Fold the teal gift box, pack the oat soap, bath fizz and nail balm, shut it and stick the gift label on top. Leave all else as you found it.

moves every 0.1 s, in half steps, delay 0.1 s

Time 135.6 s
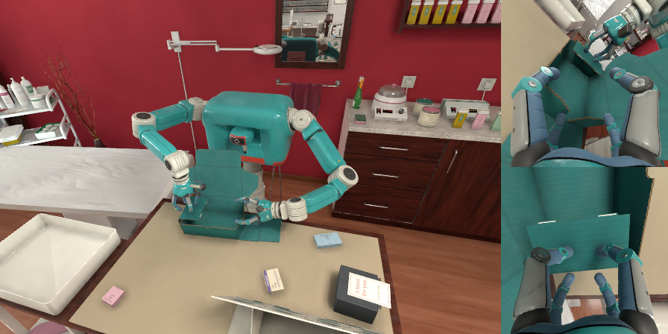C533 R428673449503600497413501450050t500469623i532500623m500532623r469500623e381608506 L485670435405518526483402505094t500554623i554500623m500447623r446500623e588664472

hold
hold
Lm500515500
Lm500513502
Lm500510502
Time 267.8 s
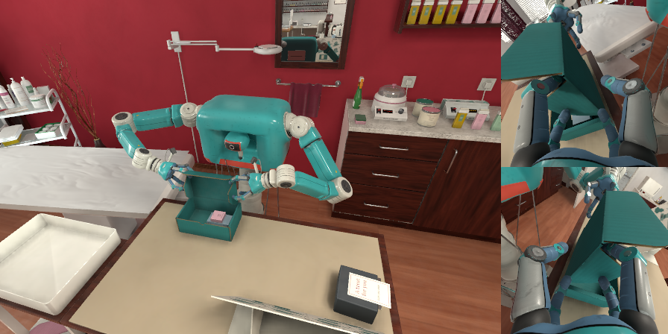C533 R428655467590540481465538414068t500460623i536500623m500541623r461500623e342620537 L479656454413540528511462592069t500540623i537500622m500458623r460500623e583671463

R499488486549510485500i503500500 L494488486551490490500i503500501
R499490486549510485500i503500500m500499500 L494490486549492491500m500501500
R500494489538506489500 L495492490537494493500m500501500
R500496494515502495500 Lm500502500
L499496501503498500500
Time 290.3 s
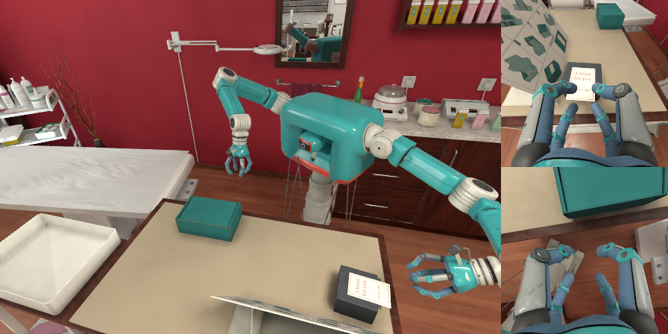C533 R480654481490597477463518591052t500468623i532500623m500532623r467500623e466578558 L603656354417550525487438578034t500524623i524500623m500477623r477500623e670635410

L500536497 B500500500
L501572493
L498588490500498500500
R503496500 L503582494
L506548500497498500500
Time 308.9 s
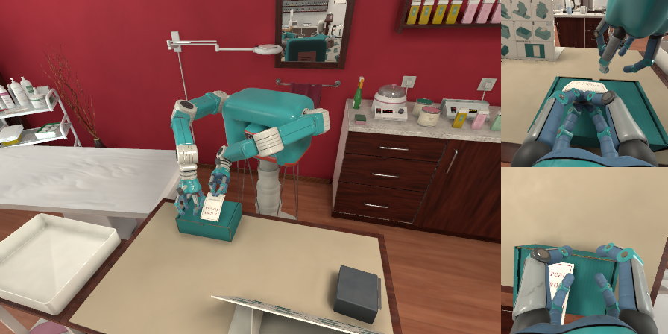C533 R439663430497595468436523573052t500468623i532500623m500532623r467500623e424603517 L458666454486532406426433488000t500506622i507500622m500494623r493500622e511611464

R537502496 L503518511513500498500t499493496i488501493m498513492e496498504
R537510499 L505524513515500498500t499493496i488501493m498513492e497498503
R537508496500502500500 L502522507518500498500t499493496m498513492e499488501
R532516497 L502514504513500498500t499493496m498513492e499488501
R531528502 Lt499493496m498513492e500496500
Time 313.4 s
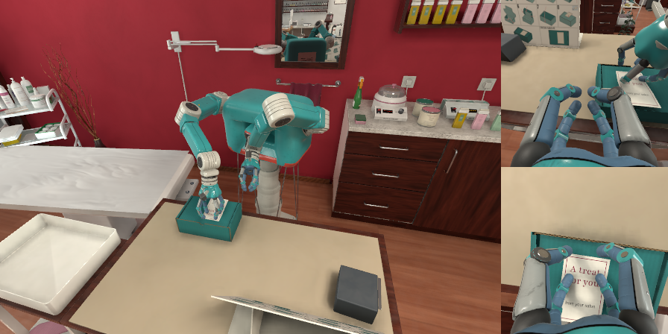C533 R454672435497595468437523574054t500468623i532500623m500535624r465500623e428604516 L490660460487545412425437479018t500516623i515500623m500484623r484500623e520581466

Rr498500501
Rm500502501r499500501
Rr500500501
Rm500501501r501500501
R500510500
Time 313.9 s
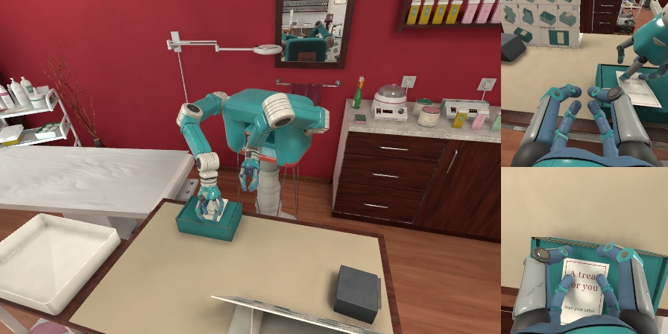C533 R454672434497595468437523574055t500468623i532500623m500536624r464500623e428605515 L490660460487545412425437479018t500516623i515500623m500484623r484500623e520581466

R502510513m500500501r502500501
R507510525m500499500r503500501
R507508534
R507506537r498500501
R507504537m500504501e485476511
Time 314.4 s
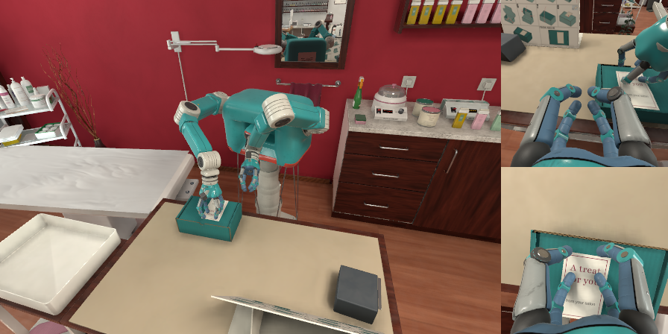C533 R455673438497594467437523574050t500468623i532500623m500531623r472500623e424600518 L490661459487545412425437479018t500516623i515500623m500484623r484500623e520581466

R510504536m500505501r494500501e492474509
R510504536m500506501r492500501e488480510
R510504536r492500501e489484509
R508502535m500507502r491500501
R507504537m500507502r491500501
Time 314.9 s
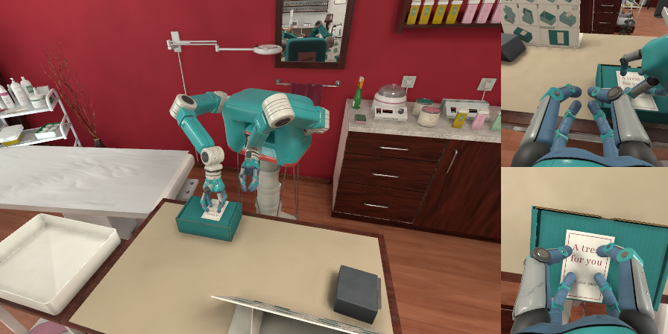C533 R457672446497594467437524574050t500468623i532500623m500531622r470500623e422594520 L490661459487545412425437479018t500516623i515500623m500484623r484500623e520581466

R507504537m500507502
R507500534r492500501
R505490521m500507502
R502480507m500507501
R501472501r498500501
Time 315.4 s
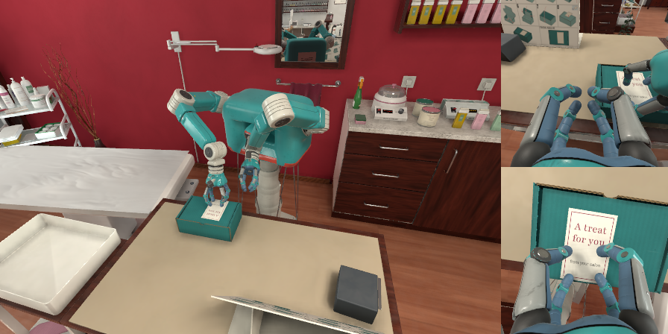C533 R459671453497595468437523574055t500468623i532500623m500536624r463500623e420590523 L490661459487545412425437479018t500516623i515500623m500484623r484500623e520581466

R501472501m500498499r504500500
Rm500495499r505500500
Rr505500499
R500496500
hold
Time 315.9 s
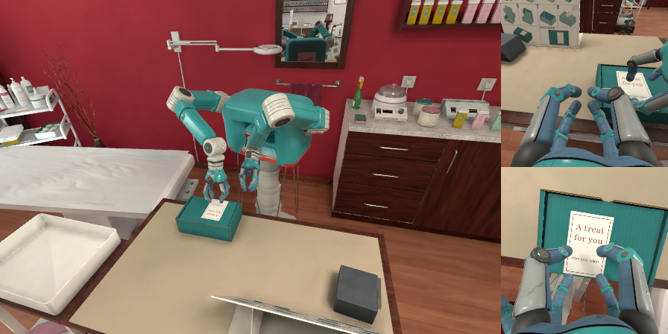C533 R459667453497595468437523574053t500468623i532500623m500534623r466500623e420588523 L490661459487545412425437479018t500516623i515500623m500484623r484500623e520581466

R494488503t500494500i506500500m500505500r495500500 L506494497t500506500i507500500m500494500r494500500
R476466508t500493500i508500500m500506500r493500500 L516484482t500514500i515500500m500486500r486500500
R452448513m500506500 L529472469t500521500i522500500m500479500r479500500
R429450518 L533468465t500518500i519500500m500481500r481500500
R413460523 L533468465
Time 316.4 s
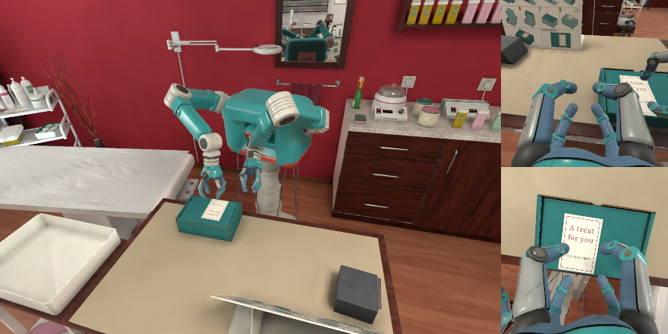C533 R449659455497594467437523574065t500461623i539500623m500539623r461500623e412584530 L495656454487545412425437479056t500535624i534500623m500466623r466500623e528576462

R406466525 L533470465
R403466525 L534468463
R406466525 L534468463
R420468522e462492547 L529472469e555474494
R454480515e481492526 L518484484e530484500
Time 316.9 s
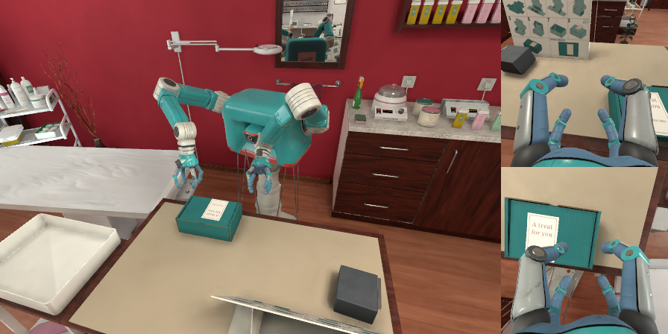C533 R426651461497594467437523574066t500461623i540500623m500540623r460500623e398582544 L503649444487545412425437479066t500540623i539500623m500460623r460500623e545569458

hold
hold
hold
hold
hold
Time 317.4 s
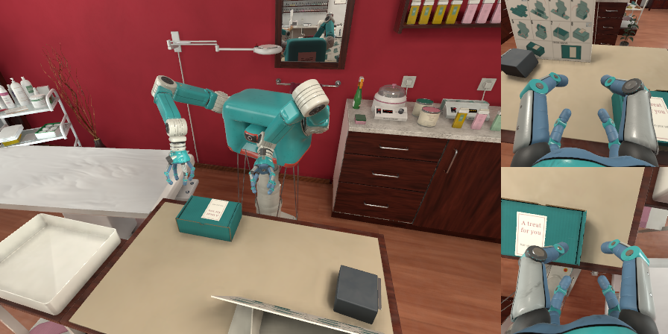C533 R422650462497595468437523574066t500461623i540500623m500540623r460500623e397582545 L504648443487545412425437479066t500540623i540500623m500460623r460500623e546568459

hold
hold
hold
hold
hold
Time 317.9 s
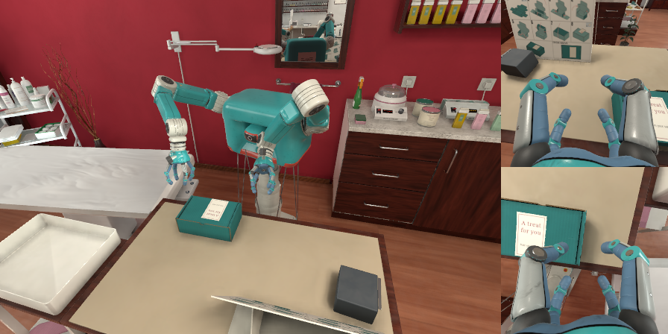C533 R422650462497595468437523574066t500461623i540500623m500540623r460500623e397582545 L504648443487545412425437479066t500540623i540500623m500460623r460500623e546568459

hold
hold
hold
hold
hold
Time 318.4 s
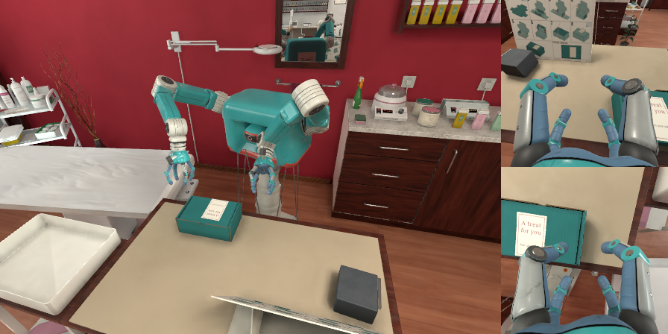C533 R422650462497595468437523574066t500461623i540500623m500540623r460500623e397582545 L504648443487545412425437479066t500540623i540500623m500460623r460500623e546568459

hold
hold
hold
hold
hold
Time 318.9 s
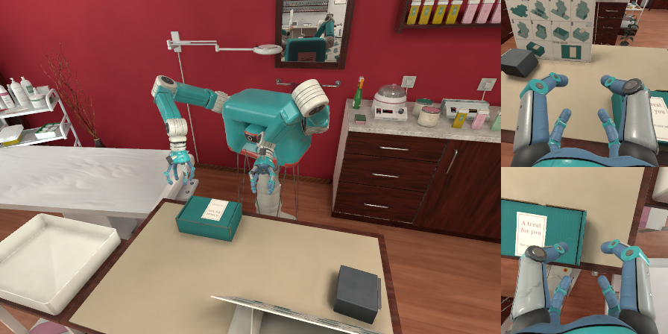C533 R422650462497595468437523574066t500461623i540500623m500540623r460500623e397582545 L504648443487545412425437479066t500540623i540500623m500460623r460500623e546568459

done
